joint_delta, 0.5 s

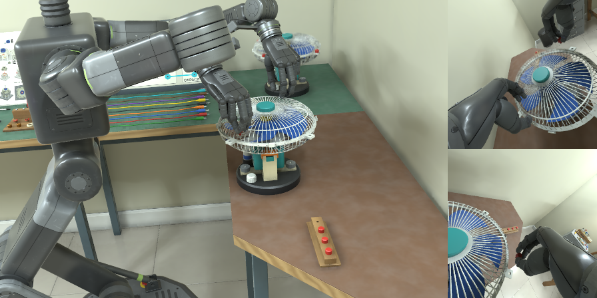R joints 117 39 -112 131 -98 112 -28, 365 -234 217, 5 -10 -99, 40 -91 11, 4, tips 16 36 124, 24 58 125, 6 53 125, -10 43 56, -22 42 51. L joints 81 10 -63 71 85 -75 -22, 527 -70 223, 0 0 -100, -21 98 0, 39, tips 15 -20 124, 24 -74 125, 6 -75 125, -10 -40 66, -21 -39 60. Torso joints 314. Camera 110 -1194 688, 19 86 -47, 96 -26 -7

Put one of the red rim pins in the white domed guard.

R536412437482600445632496t501510496i499493498m500496498r500500500l501499500 L501500500501500500501501t500500500r500500500l500500500
